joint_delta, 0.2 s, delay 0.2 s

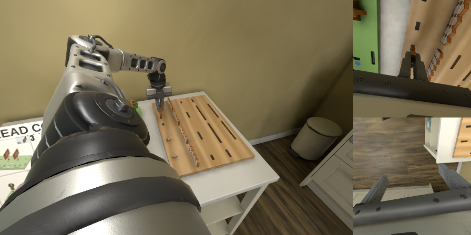R joints 115 5 -89 81 114 -97 77, 401 46 347, 0 0 -100, 0 100 0, 110. L joints 48 94 -74 66 104 -67 -130, 277 670 76, 0 0 -100, 99 -17 0, 7. Torso joints 405. Base. Head 64 39. Camera 78 77 519, 34 70 -63, 90 -44 0

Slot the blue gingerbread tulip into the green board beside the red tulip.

L513563534564490451591493 B500500500
